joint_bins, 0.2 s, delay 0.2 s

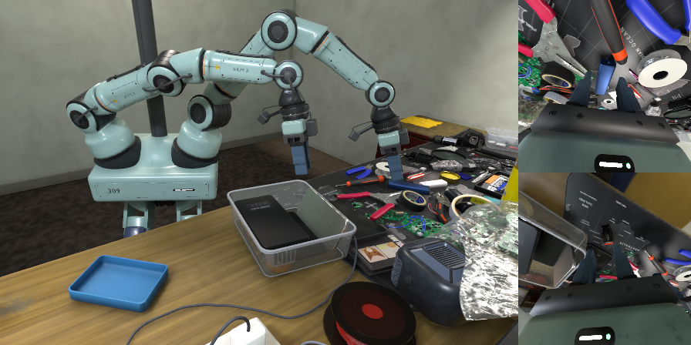R joints -66 74 11 36 -31 74 10, 212 414 929, 16 19 -97, -91 42 -6, 34. L joints 51 15 -19 89 13 34 -13, 158 692 888, 16 33 -93, -90 43 0, 45. Torso joints 280. Camera 956 229 1257, -90 9 -42, 9 100 3

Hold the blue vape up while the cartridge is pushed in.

128 128 128 131 128 125 129 92 128 128 128 128 128 128 128 122 128
